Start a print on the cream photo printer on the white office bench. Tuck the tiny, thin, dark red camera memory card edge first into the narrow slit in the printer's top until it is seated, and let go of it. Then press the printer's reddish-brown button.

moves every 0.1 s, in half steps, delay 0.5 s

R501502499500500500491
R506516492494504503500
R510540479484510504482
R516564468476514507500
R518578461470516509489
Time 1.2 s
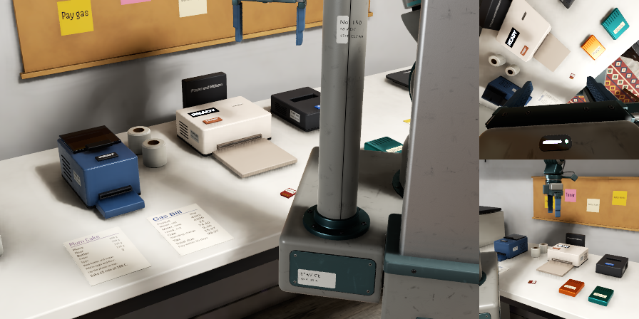C526 R515596575501600500597499476110e551496504

R521582458469518513500
R521582455469520513488
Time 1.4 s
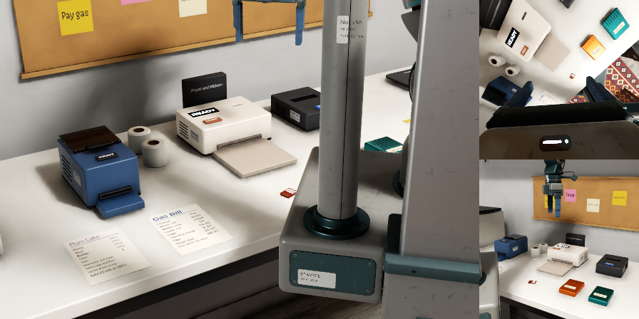C526 R515596575501600500597499476101e551496504

R521580455469520513500
R519580454470520515489
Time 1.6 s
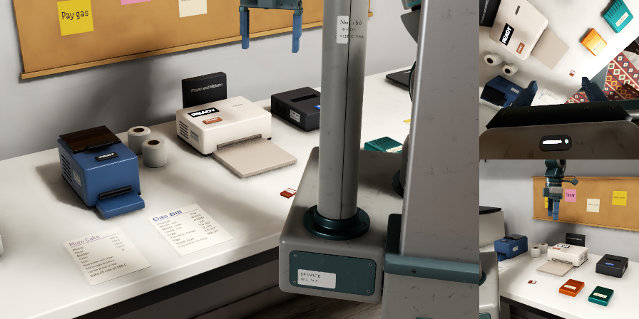C526 R516601573499600493596499472090e551497505

R521578455470520518500
R522578454470520518489
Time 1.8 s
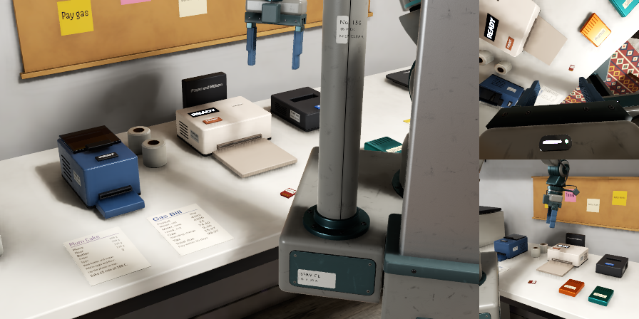C526 R517609569495598483594499466079e550499510

R521578455470520518500
R518578458471520519500
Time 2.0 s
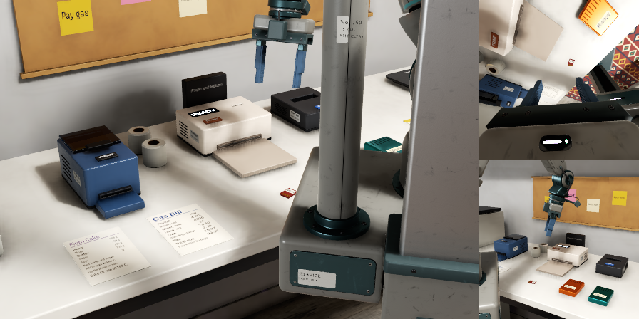C526 R519617564489596473591499460067e551502515

R518578461473520521500
R515578466473518521500e520582575
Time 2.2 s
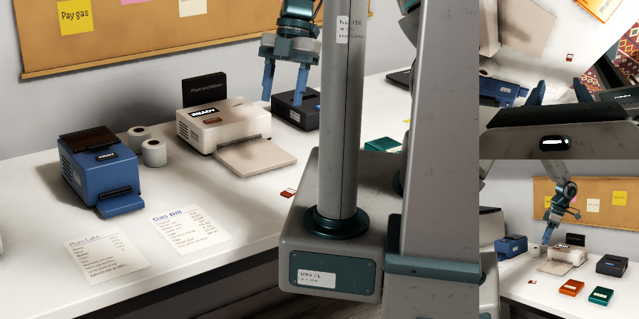C526 R520625560482591464589500453056e551506521

R509572475477516519500
R503562486483514517500
